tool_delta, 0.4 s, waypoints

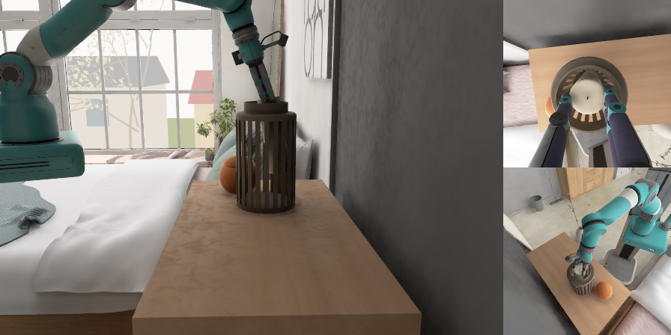R 35 50 1051, 34 94 1, -3 2 -100, 44, tips 0 -29 132, 10 29 133, -10 29 133. Camera 320, 0 21 98, 100 1 0

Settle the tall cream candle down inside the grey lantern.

R492498532504485502485t500576463i500442478m500445482
